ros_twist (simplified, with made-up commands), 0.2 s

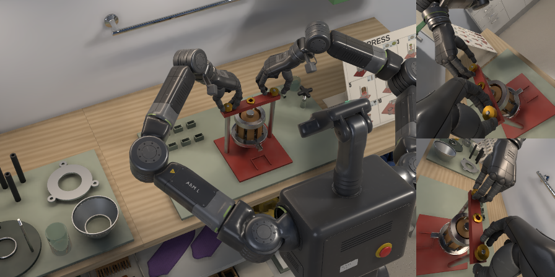R 519 -77 229, 0 0 -100, 49 87 0, 40, tips 15 20 124, 24 75 126, 6 74 125, -10 40 66, -22 39 59. L 519 81 229, 0 -1 -100, 1 100 -1, 17, tips 20 -31 124, 24 -65 125, 5 -62 125, -10 -43 56, -22 -41 51. Base. Camera -571 635 1434, 61 -28 -74, -42 -91 -1

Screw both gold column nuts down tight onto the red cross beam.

right_twist: {linear: {x: 0.000, y: 0.000, z: 0.000}, angular: {x: 0.00, y: 0.00, z: 0.00}}
right_gripper: {position: 0.040}
right_thumb: {thumb_x: 0.000, thumb_y: 0.000, thumb_z: 0.000}
right_index: {index_x: 0.000, index_y: 0.000, index_z: 0.000}
right_middle: {middle_x: 0.000, middle_y: 0.000, middle_z: 0.000}
right_ring: {ring_x: 0.000, ring_y: 0.000, ring_z: 0.000}
right_little: {little_x: 0.000, little_y: 0.000, little_z: 0.000}
left_twist: {linear: {x: 0.000, y: 0.000, z: 0.000}, angular: {x: -0.03, y: 0.00, z: -0.12}}
left_gripper: {position: 0.003}
left_thumb: {thumb_x: 0.000, thumb_y: 0.000, thumb_z: 0.000}
left_index: {index_x: 0.000, index_y: 0.000, index_z: 0.000}
left_middle: {middle_x: 0.000, middle_y: 0.000, middle_z: 0.000}
left_ring: {ring_x: 0.000, ring_y: 0.000, ring_z: 0.000}
left_little: {little_x: 0.000, little_y: 0.000, little_z: 0.000}
cmd_vel: {linear: {x: 0.000, y: 0.000}, angular: {z: 0.00}}
